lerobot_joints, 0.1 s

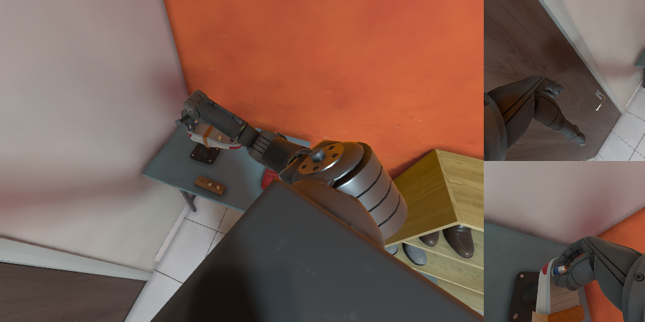R joints 36 30 -19 69 24 -62 19, 647 -357 963, 2 -1 -100, 98 -20 2, 25, tips 13 20 104, 20 58 105, 5 58 105, -8 34 55, -18 33 49. L joints 16 147 -2 75 150 -81 -10, 367 435 1552, 0 0 -100, -100 0 0, 81, tips 13 10 103, 18 -89 104, 3 -89 105, -11 -90 102, -24 -88 86. Torso joints 862. Base. Head -50 54. Camera 100 -54 1523, 38 -45 -81, -76 -65 0
{"right_j1.pos": 36.2, "right_j2.pos": 30.1, "right_j3.pos": -19.2, "right_j4.pos": 68.7, "right_j5.pos": 23.7, "right_j6.pos": -61.5, "right_j7.pos": 18.7, "right_grip.pos": 31, "right_thumb_x.pos": 13.0, "right_thumb_y.pos": 20.4, "right_thumb_z.pos": 103.9, "right_index_x.pos": 19.9, "right_index_y.pos": 57.5, "right_index_z.pos": 105.1, "right_middle_x.pos": 4.9, "right_middle_y.pos": 57.9, "right_middle_z.pos": 105.1, "right_ring_x.pos": -8.4, "right_ring_y.pos": 33.7, "right_ring_z.pos": 54.8, "right_little_x.pos": -17.7, "right_little_y.pos": 32.5, "right_little_z.pos": 49.4, "left_j1.pos": 16.2, "left_j2.pos": 146.7, "left_j3.pos": -2.5, "left_j4.pos": 74.8, "left_j5.pos": 149.7, "left_j6.pos": -80.8, "left_j7.pos": -10.4, "left_grip.pos": 100, "left_thumb_x.pos": 12.7, "left_thumb_y.pos": 10.3, "left_thumb_z.pos": 103.3, "left_index_x.pos": 17.7, "left_index_y.pos": -89.0, "left_index_z.pos": 104.3, "left_middle_x.pos": 3.3, "left_middle_y.pos": -89.5, "left_middle_z.pos": 105.3, "left_ring_x.pos": -10.6, "left_ring_y.pos": -90.1, "left_ring_z.pos": 102.1, "left_little_x.pos": -23.6, "left_little_y.pos": -87.9, "left_little_z.pos": 85.7, "t1.pos": 862.4, "forward.pos": 0.0, "left.pos": 0.0, "turn_left.pos": 0.0, "pan.pos": -49.5, "tilt.pos": 54.2}

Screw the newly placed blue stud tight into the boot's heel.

{"right_j1.pos": 40.6, "right_j2.pos": 33.6, "right_j3.pos": -20.6, "right_j4.pos": 58.8, "right_j5.pos": 52.7, "right_j6.pos": -57.5, "right_j7.pos": -23.0, "right_grip.pos": 31, "right_thumb_x.pos": 13.0, "right_thumb_y.pos": 20.1, "right_thumb_z.pos": 103.9, "right_index_x.pos": 19.6, "right_index_y.pos": 58.1, "right_index_z.pos": 105.2, "right_middle_x.pos": 4.9, "right_middle_y.pos": 58.5, "right_middle_z.pos": 105.4, "right_ring_x.pos": -8.4, "right_ring_y.pos": 34.2, "right_ring_z.pos": 54.4, "right_little_x.pos": -17.8, "right_little_y.pos": 32.6, "right_little_z.pos": 49.9, "left_j1.pos": 16.1, "left_j2.pos": 146.6, "left_j3.pos": -2.5, "left_j4.pos": 74.8, "left_j5.pos": 149.7, "left_j6.pos": -80.8, "left_j7.pos": -10.5, "left_grip.pos": 100, "left_thumb_x.pos": 12.6, "left_thumb_y.pos": 10.3, "left_thumb_z.pos": 103.3, "left_index_x.pos": 17.8, "left_index_y.pos": -89.0, "left_index_z.pos": 104.3, "left_middle_x.pos": 3.3, "left_middle_y.pos": -89.5, "left_middle_z.pos": 105.3, "left_ring_x.pos": -10.6, "left_ring_y.pos": -90.1, "left_ring_z.pos": 102.1, "left_little_x.pos": -23.6, "left_little_y.pos": -87.9, "left_little_z.pos": 85.7, "t1.pos": 862.4, "forward.pos": 0.1, "left.pos": -0.2, "turn_left.pos": 0.0, "pan.pos": -49.5, "tilt.pos": 54.2}
